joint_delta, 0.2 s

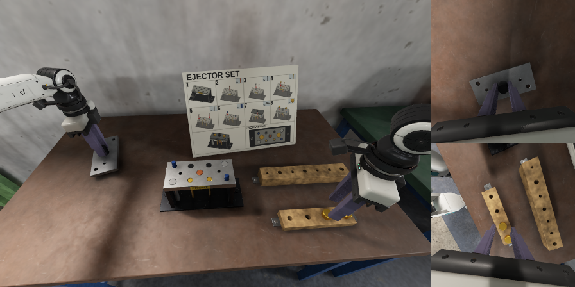R joints 112 73 -119 127 91 -80 -11, 352 -308 79, 0 0 -100, 89 -45 0, 42. L joints 93 42 -109 54 -78 78 -68, 585 410 45, -1 0 -100, 98 22 -1, 27. Torso joints 355. Base. Camera 154 2 506, 71 0 -71, 0 -100 0

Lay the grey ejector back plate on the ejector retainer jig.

R492500504499497500411500 L556544506594487538484473 T501 B500500500
